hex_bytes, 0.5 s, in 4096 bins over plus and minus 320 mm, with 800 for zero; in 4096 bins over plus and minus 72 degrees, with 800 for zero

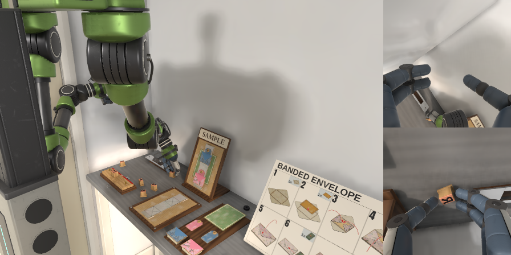R -87 703 1245, 12 97 21, -67 -8 73, 28, tips 0 -23 145, 12 22 146, -12 21 146. L -340 350 1358, 54 35 77, 69 -70 -16, 48, tips 0 33 129, 12 -32 131, -12 -32 131. Base. Camera 727, 0 36 93, 100 0 0

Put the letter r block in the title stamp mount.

800800800800800800E458008238018007E08008007E78038008008008008008009EE800800800800800800800800800800800800
